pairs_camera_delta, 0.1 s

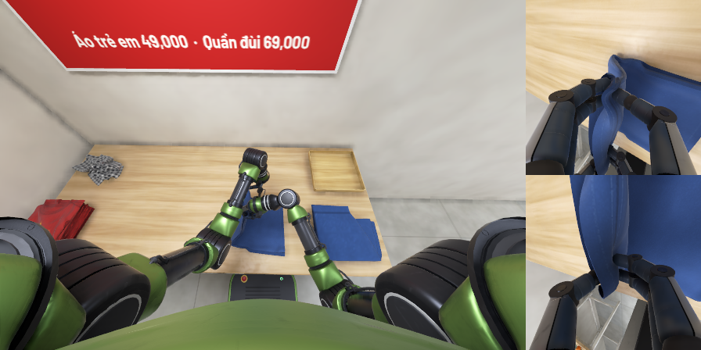R -71 177 788, -48 47 74, 88 25 41, 0, tips 0 -8 141, 12 7 144, -12 8 144. L -71 61 865, -47 47 75, 88 26 39, 1, tips 0 6 141, 12 -12 145, -12 -11 145. Base. Head 0 57. Camera 1719, 0 -54 -84

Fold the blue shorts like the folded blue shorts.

R: position x=+0 y=+0 z=+0 rotation rx=+0.0 ry=-0.1 rz=+0.0 thumb thumb_x=+0 thumb_y=+21 thumb_z=-12 index index_x=+0 index_y=-17 index_z=-8 middle middle_x=+0 middle_y=-18 middle_z=-9 | L: position x=+0 y=+0 z=+0 grip=-1 thumb thumb_x=+0 thumb_y=-19 thumb_z=-11 index index_x=+0 index_y=+21 index_z=-10 middle middle_x=+0 middle_y=+21 middle_z=-10 | base forward=+0 left=-45 turn_left=+0.0
